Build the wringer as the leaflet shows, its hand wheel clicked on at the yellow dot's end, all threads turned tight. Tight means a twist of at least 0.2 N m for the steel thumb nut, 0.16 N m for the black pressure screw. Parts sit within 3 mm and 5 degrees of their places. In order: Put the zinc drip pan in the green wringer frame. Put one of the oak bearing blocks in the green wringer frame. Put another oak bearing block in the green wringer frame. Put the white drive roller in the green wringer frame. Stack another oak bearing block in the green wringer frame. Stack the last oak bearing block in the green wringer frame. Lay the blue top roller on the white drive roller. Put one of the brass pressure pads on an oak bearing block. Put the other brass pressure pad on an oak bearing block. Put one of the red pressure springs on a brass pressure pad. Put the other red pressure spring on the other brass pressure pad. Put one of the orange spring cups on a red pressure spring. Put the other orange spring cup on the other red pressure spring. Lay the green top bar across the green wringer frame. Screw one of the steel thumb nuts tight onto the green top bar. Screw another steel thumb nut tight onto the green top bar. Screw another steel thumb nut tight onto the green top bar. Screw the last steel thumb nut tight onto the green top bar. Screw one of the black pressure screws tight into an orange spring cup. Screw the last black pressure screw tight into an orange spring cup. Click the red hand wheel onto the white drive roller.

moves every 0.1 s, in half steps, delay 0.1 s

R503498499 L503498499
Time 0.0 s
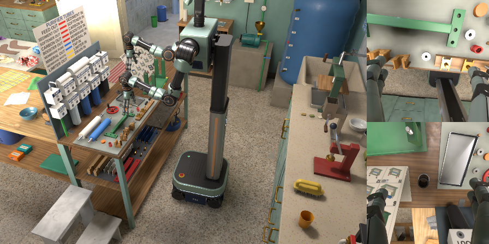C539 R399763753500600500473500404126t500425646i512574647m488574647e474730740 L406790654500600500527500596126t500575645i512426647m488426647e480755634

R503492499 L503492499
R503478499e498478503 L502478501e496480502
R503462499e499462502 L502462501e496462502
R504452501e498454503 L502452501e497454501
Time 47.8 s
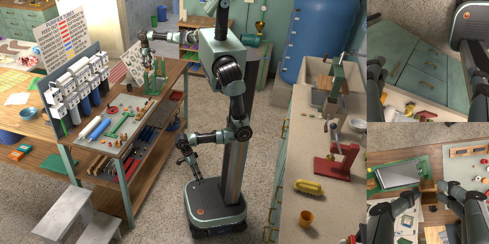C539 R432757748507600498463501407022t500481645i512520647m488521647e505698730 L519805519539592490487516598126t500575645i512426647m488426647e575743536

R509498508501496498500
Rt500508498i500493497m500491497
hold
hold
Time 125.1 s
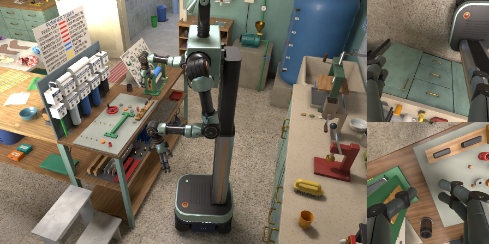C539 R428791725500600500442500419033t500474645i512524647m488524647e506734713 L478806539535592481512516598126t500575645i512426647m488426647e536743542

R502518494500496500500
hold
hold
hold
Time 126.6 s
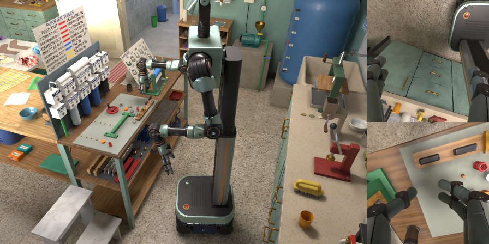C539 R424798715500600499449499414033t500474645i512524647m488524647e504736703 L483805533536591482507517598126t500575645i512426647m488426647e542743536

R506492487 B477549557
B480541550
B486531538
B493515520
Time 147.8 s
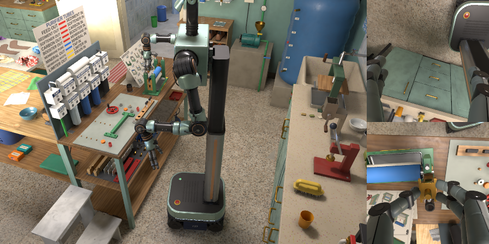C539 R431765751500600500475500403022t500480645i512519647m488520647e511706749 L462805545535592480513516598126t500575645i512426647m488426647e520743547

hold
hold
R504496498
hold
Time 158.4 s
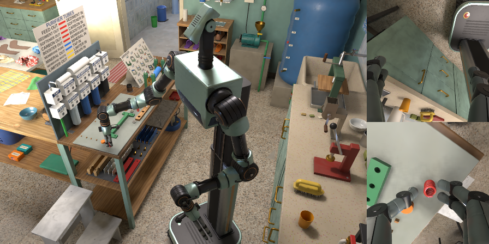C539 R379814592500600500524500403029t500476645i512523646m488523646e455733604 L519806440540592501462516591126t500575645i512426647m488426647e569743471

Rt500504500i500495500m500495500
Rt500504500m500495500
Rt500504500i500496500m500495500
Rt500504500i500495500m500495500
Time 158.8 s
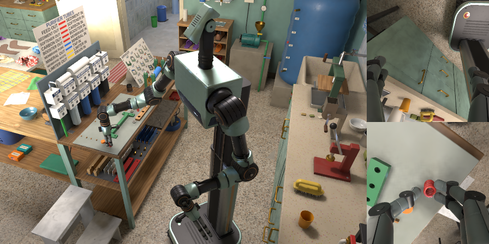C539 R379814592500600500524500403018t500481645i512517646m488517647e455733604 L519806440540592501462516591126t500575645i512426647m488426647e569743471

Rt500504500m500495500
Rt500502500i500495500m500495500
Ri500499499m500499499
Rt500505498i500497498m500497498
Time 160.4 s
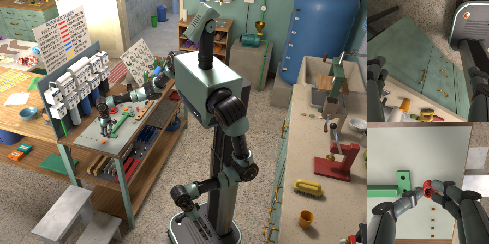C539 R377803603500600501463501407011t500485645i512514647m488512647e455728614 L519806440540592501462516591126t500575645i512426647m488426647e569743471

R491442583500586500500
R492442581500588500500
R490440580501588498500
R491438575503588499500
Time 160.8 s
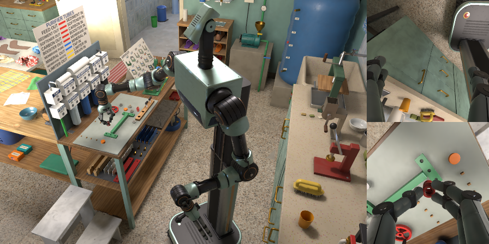C539 R375791621501600501414501449011t500485645i512514647m488512647e452718626 L519806440540592501462516591126t500575645i512426647m488426647e569743471

R492438569503588499500
R493438568503586499500
R491444564503578499500
R493452553502566501500
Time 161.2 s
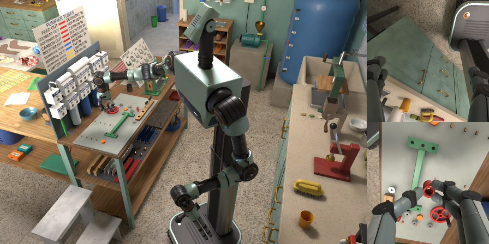C539 R372778637503600501401503512011t500485645i512514647m488512647e450709633 L519806440540592501462516591126t500575645i512426647m488426647e569743471

R499466538502546501500
R500480522502526501500
R502490508500512500500
hold
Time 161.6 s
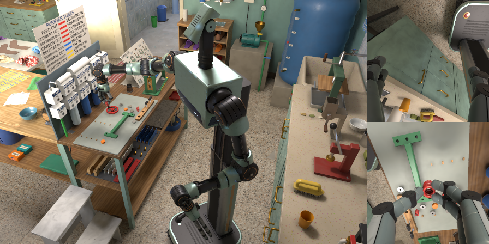C539 R371771646503600501412502547011t500485645i512514647m488512647e448704635 L519806440540592501462516591126t500575645i512426647m488426647e569743471

R503498499
hold
hold
B500494495
B499485486
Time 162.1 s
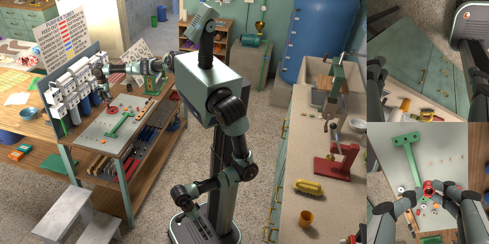C539 R371771646503600501412502548011t500485645i512514647m488512647e448703635 L519806440540592501462516591126t500575645i512426647m488426647e569743471

B498473476
B496463466
B495453459
B495446452
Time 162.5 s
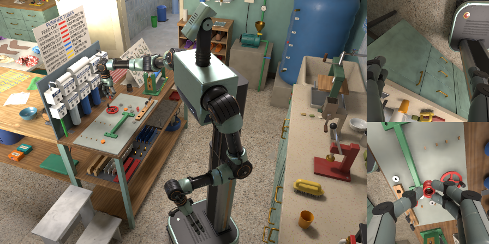C539 R375770665503600501416502554011t500485645i512514647m488512647e451703650 L510806449540592499468515594126t500575645i512426647m488426647e561743479

B494440446
B493436441
B492434440
B492433439
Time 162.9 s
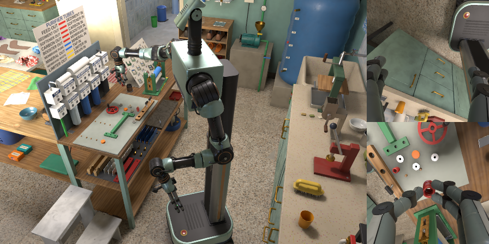C539 R390771714503600500425502566011t500485645i512514647m488512647e463703686 L488806480539592492483516597126t500575645i512426647m488426647e544743500

B492436442
B493437443
B494445450
B495453456
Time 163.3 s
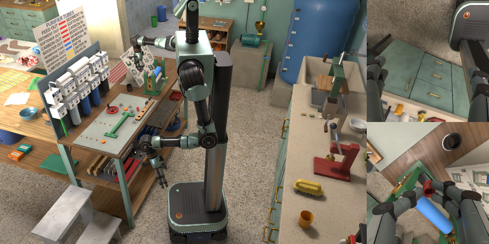C539 R416772766503600499438502579011t500485645i512514647m488512647e482703724 L472805517537592485501516599126t500575645i512426647m488426647e529743526

B496460463
B497470473
B498480482
B500492492
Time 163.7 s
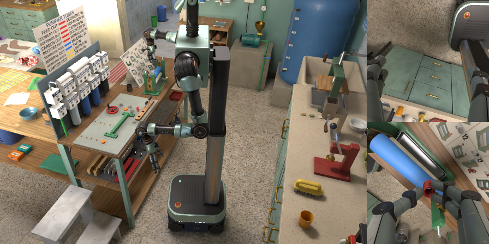C539 R437771794503600499447502585011t500485645i512514647m488512647e499703746 L464805541535592481512516598126t500575645i512426647m488426647e522743543

hold
R498492489
hold
hold
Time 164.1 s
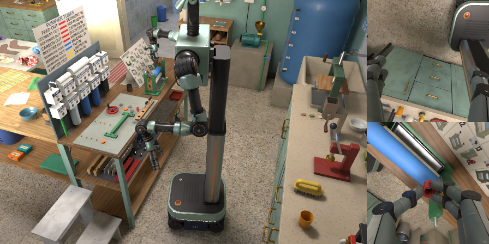C539 R439771796503600499449502586011t500485645i512513647m488512647e500703748 L463806543535592480513516598126t500575645i512426647m488426647e521743545

R506502506500500500500
hold
hold
hold
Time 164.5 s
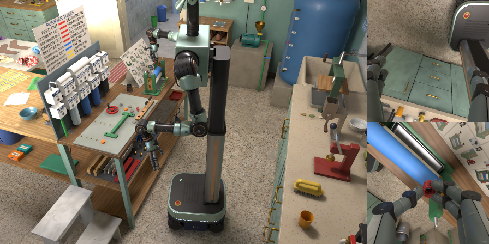C539 R440771797503600499449502586011t500485645i512513647m488512647e500704748 L463805544535592480513516598126t500575645i512426647m488426647e521743546

hold
R505482503502516501500 L502500497
R511468517501536503500
R519460532501556506500
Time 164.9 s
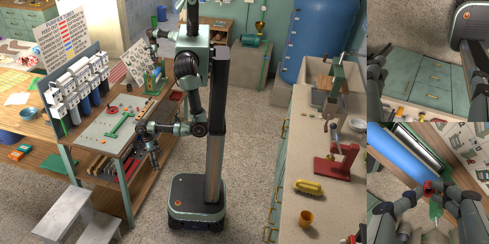C539 R439770797503600500453502588011t500485645i512513647m488512647e500703748 L463806543535592480513516598126t500575645i512426647m488426647e521743546

R526464541502572504500
R528478545501576503500
R524494540502568501500
R517504528502548501500
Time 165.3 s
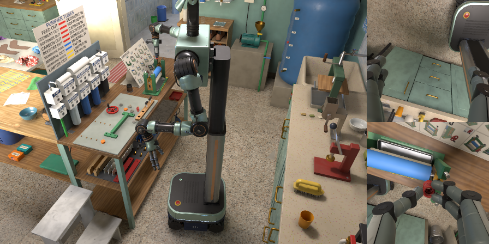C539 R444764806500600500499500600011t500485645i512513647m488512647e501698751 L463805544535592480513516598126t500575645i512426647m488426647e522743546

R512508515500530500500
R507504504500514500500
hold
hold
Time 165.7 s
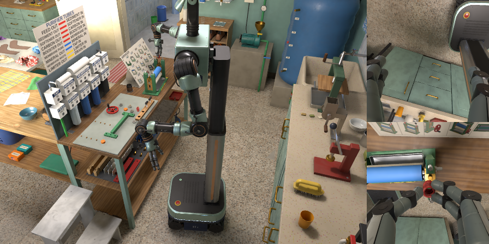C539 R446765810500600499525501597011t500485645i512513647m488512647e498698751 L463806544535592480513516598126t500575645i512426647m488426647e521743546

hold
hold
hold
R502514501
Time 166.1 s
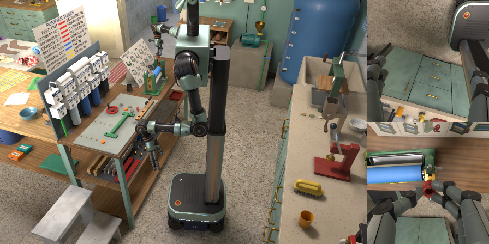C539 R446765810500600500525500597011t500485645i512513647m488512647e499698751 L463806543535592480513516598126t500575645i512426647m488426647e522743546

R504532505502498501500
R502538501
R503530499
R502524497
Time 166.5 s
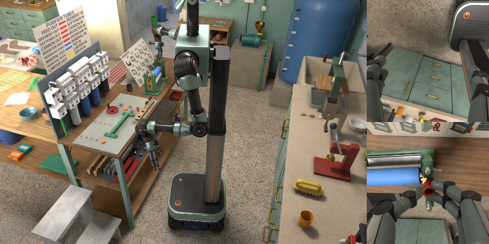C539 R446772811499600500524500597011t500485645i512513647m488512647e495700749 L463806544535592480513516598126t500575645i512426647m488426647e522743546

R502516497501500498500
R502506497
hold
R502498497
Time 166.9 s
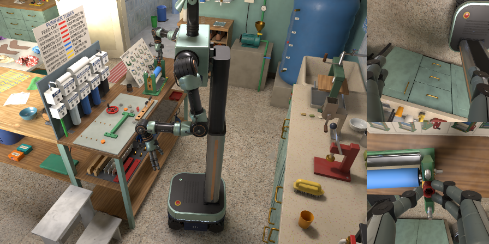C539 R446775811500600500524500597011t500485645i512513647m488512646e492701748 L463806544535592480513516598126t500575645i512426647m488426647e522743546

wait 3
Rt500503499i500498499m500498499
Rt500501500i500499500m500499500
Rt500498500i500502500m500502500
Rt500497500i500503500m500503500
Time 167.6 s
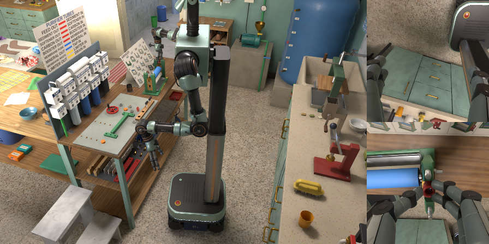C539 R446775811500600500524500597011t500485645i512514647m488513646e492701748 L463806544535592480513516598126t500575645i512426647m488426647e522743546

Rt500496500i500504500m500504500
Rt500494500i500507500m500509500
hold
Rm500505500
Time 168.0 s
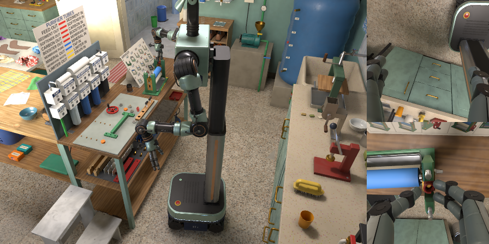C539 R446776811500600500524500597020t500480646i512518647m488517647e492701748 L463806544535592480513516598126t500575645i512426647m488426647e522743546

hold
hold
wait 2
R503478499
R502456497t500499500i500501500m500501500
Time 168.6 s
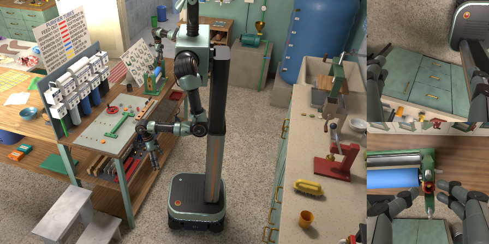C539 R446776811500600500524500597028t500477646i512522647m488522647e492701748 L463806544535592480513516598126t500575645i512426647m488426647e522743546

R495434489501496503500
R483424474499492504500
R463444451499490504500
R442474428499488504500
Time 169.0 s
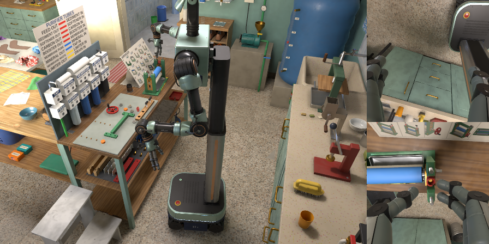C539 R444763809499600501521499598029t500476646i512523647m488523647e500697751 L463806544535592480513516598126t500575645i512426647m488426647e522743546

R434498415499488504500
R437512415499488502500
R439518411499488502500
R445520413500488500500
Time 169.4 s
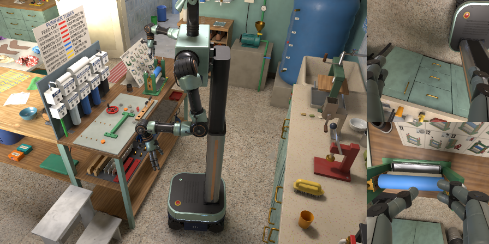C539 R431762793497600501512500599029t500476646i512523647m488523647e500702749 L463806543535592480513516598126t500575645i512426647m488426647e521743546

R450522406500488500500
R452524406500488500500
R458526405501486498500
R462528402501486498500
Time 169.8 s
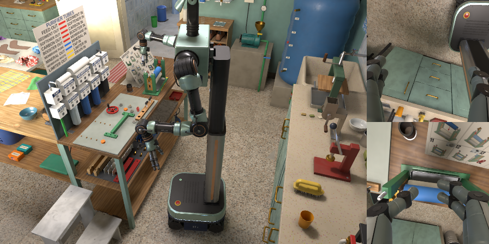C539 R419767774497600501504500600029t500476646i512523647m488523647e494712742 L463806544535592480513516598126t500575645i512426647m488426647e522743546

R467530401500486500500
R471530399500486500500
R479530402501484498500
R482534397499484497500
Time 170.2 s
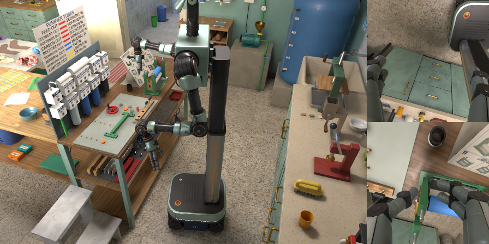C539 R411774753497600501493499600029t500476646i512523647m488523647e489722731 L463806543535592480513516598126t500575645i512426647m488426647e522743546

R489536397499484497500
R493536399501482498500
R500536399501482498500
R504538400498482499500
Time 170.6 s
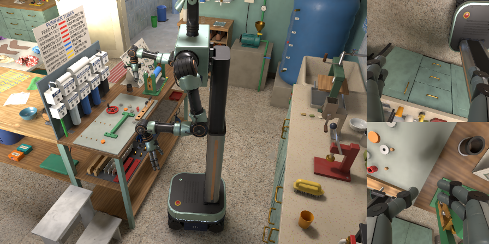C539 R408782731499600501480499598029t500476646i512523647m488523647e486732716 L463806543535592480513516598126t500575645i512426647m488426647e522743546

R509540400498482499500
R511542404500482500500
R514544403500480500500
R517544406498480499500
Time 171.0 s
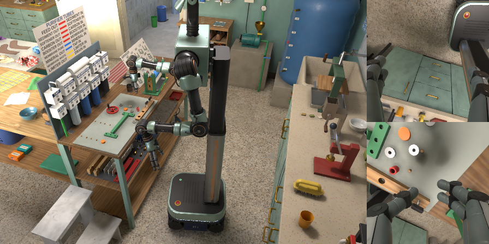C539 R409791710500600501467499594029t500476646i512523647m488523647e488740700 L463806543535592480513516598126t500575645i512426647m488426647e522743546

R518542416500482500500
R516536433499484502500
R512526453499488502500
R508514474500494500500
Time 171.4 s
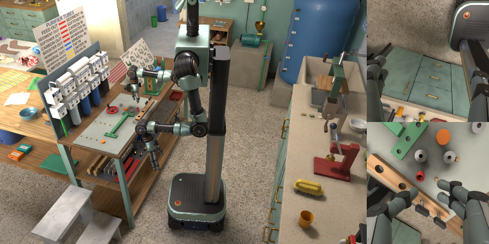C539 R412800691500600500454500589029t500476646i512523647m488523647e491744684 L463806543535592480513516598126t500575645i512426647m488426647e522743546

R504504491500498500500
R504500498
hold
hold
